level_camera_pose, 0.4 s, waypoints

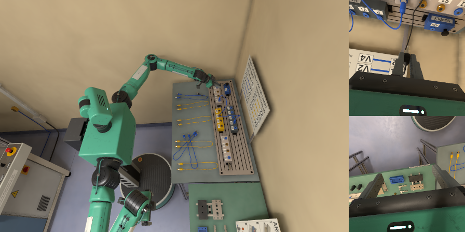R -229 925 98, 0 100 0, 0 0 100, 110. L 225 1089 982, 77 64 -1, 2 0 100, 14. Base. Camera 1298, -10 83 55, 99 12 0
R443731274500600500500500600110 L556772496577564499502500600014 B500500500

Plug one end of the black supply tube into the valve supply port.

L573787477578563498502500600000
